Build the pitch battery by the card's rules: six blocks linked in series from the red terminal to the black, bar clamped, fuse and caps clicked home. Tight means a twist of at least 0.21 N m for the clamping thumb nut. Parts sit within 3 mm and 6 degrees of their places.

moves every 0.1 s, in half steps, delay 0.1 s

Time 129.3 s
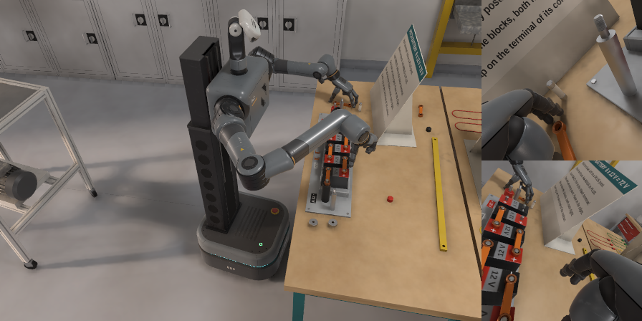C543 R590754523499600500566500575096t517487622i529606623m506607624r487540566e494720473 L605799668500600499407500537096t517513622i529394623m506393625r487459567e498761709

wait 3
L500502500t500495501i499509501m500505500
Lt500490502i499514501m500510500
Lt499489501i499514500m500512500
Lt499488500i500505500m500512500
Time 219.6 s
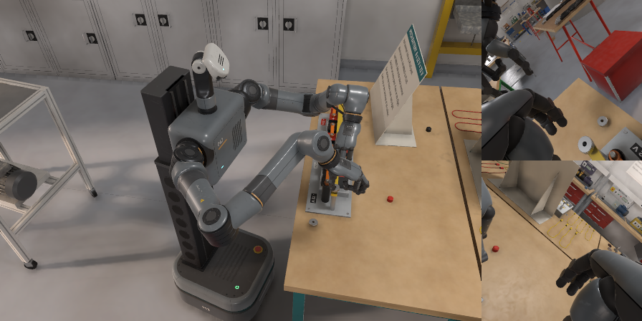C543 R565733463499600501599501488060t517509623i527585625m506585625r487540566e468713417 L567745508500600500541500591059t517491624i527415624m506415625r487460566e554750595

R497492453500498500500 L431572424499566502500e502506431
R499500478 L440588437499556502500e499504452
L453602449498546499500e491516461
L466614463498534499500
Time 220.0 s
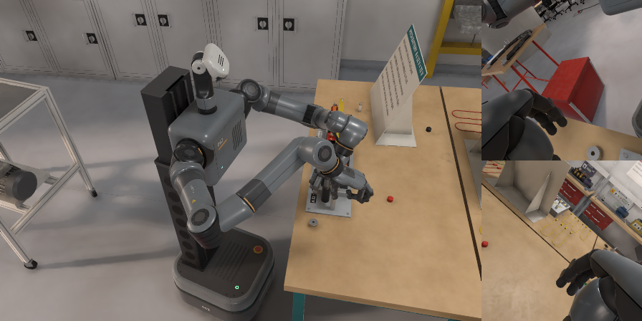C543 R564729452500600501599501490060t517509623i527585625m506585625r487540566e463712415 L552760491500600501580500560059t517491624i527415624m506415625r487460566e555752580

L476616474498524499500
L485608485497514501500
L492590492
L496554498
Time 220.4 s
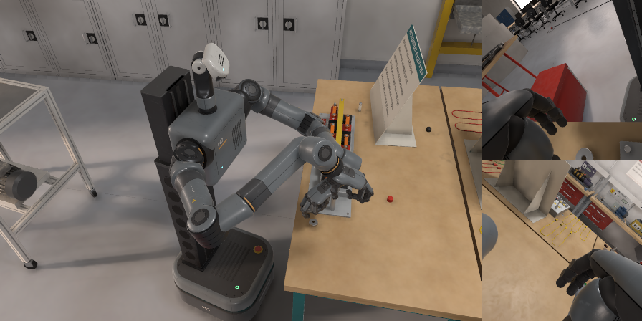C543 R564729452500600501599501490060t517509623i527585625m506585625r487540566e463712415 L547782485500600500590500544059t517491624i527415624m506415625r487460566e550759575

L499518502501500498500
hold
R500500500
Lt500497500i500503500m500503500
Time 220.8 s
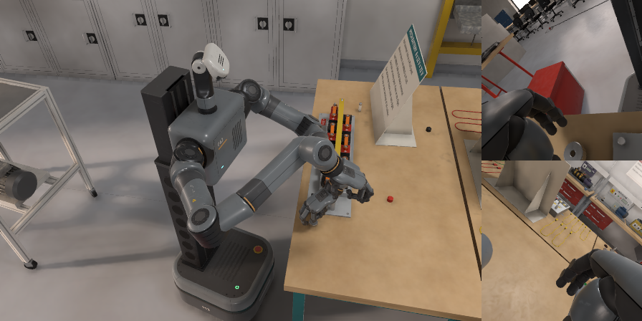C543 R564729453500600501599501490060t517509623i527585625m506585625r487540566e463712415 L546791485500600500590500543059t517491624i527415624m506415625r487460566e549761576

L501504498t500495500i499506500m500505500
L501512498t500495500m500505500
L501518498t500496500i500505500m500505500
L501520498t500496500i500505500m500505500
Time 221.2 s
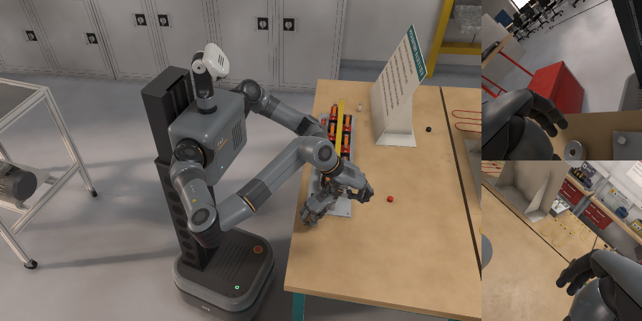C543 R564729453500600501599501490060t517509623i527585625m506585625r487540566e463712415 L546792484500600500590500543052t517488624i527420624m506419625r487460566e549762576

L500520500t500496500i500505500m500505500
L500520500t500496500i500504500m500505500
L500518500t500496500i500504500m500505500
L498514499t500496500i500504500m500505500
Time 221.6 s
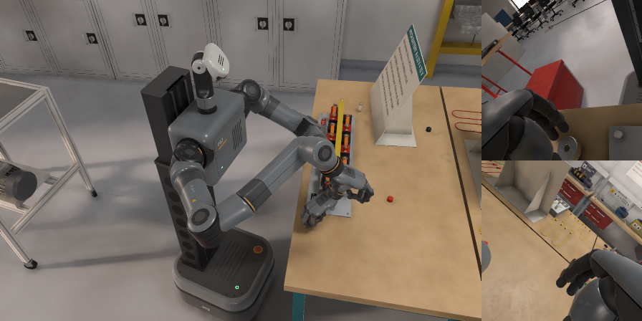C543 R564729452500600501599501490060t517509623i527585625m506585625r487540566e463712415 L547797484500600500590500543040t517483624i526426624m506426625r487460566e548763576

L498508499t500496500i500504500m500505500
L500502500t500495500i500504500m500505500
Lt500495500i500504500m500505500
Lt500495500i500504500m500505500
